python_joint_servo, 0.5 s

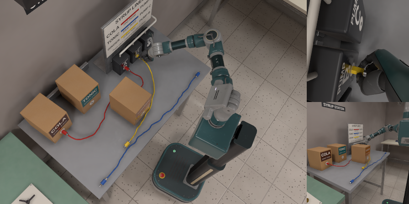R joints 94 62 -121 90 -112 43 -11, 623 -347 71, 69 43 -59, -17 -69 -70, 0, tips 12 55 116, 13 80 125, 7 45 62, -10 43 56, -22 42 51. Torso joints 761. Base. Camera 191 578 1665, 11 -40 -91, -88 -46 9
arm.servo_j([1.634, 1.083, -2.106, 1.576, -1.957, 0.753, -0.196])
arm.gripper.move(0.000)
arm.move_thumb(0.012, 0.055, 0.116)
arm.move_index(0.013, 0.080, 0.125)
arm.move_middle(0.007, 0.045, 0.062)
arm.move_ring(-0.010, 0.043, 0.056)
arm.move_little(-0.022, 0.042, 0.051)
torso.move(0.761)
base.move(0.000, 0.000, 0.000)

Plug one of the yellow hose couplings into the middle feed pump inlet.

arm.servo_j([1.606, 1.098, -2.106, 1.573, -2.002, 0.705, -0.185])
arm.move_thumb(0.012, 0.054, 0.116)
arm.move_middle(0.007, 0.045, 0.063)
arm.move_ring(-0.011, 0.042, 0.056)
arm.move_little(-0.021, 0.041, 0.051)
